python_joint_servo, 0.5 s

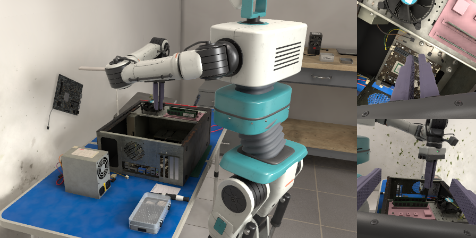R joints 88 53 -122 63 12 97 -120, 450 -224 354, -24 97 0, 97 24 0, 128. L joints 75 24 -77 99 -105 97 43, 454 65 231, 5 -3 -100, -48 -87 0, 9. Torso joints 393. Base. Camera -555 1032 739, 63 -68 -38, -73 -68 1
right.servo_j([1.537, 0.930, -2.133, 1.092, 0.206, 1.698, -2.101])
right.gripper.move(0.128)
left.servo_j([1.312, 0.418, -1.340, 1.728, -1.828, 1.685, 0.755])
left.gripper.move(0.009)
torso.move(0.393)
base.move(0.000, 0.000, 0.000)

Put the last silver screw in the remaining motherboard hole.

right.servo_j([1.538, 0.930, -2.133, 1.093, 0.206, 1.697, -2.100])
left.servo_j([1.347, 0.053, -1.388, 1.597, -1.814, 1.739, 1.568])
